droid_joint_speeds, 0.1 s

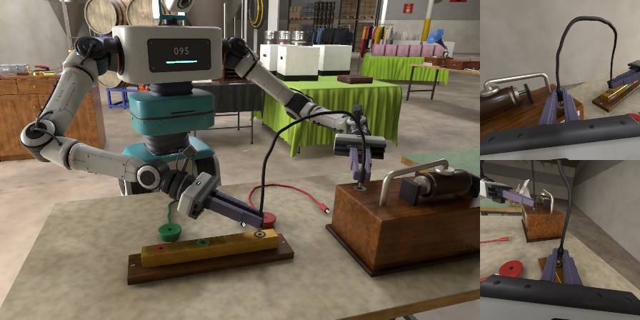R joints 44 35 -66 87 -134 10 8, 627 -29 890, 67 67 -31, 71 -71 0, 14. L joints 36 40 -29 69 -61 40 -75, 685 230 965, 69 -70 -18, -71 -70 0, 14. Torso joints 384. Base. Camera 1171 -403 1280, -80 48 -35, 51 86 1

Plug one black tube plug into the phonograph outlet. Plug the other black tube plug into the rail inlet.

[0.00, -0.01, -0.05, -0.07, 0.03, -0.08, -0.04, 1.00, -0.01, -0.04, -0.01, -0.08, 0.00, 0.02, -0.06, 1.00, 0.000, 0.000, 0.000, 0.00]
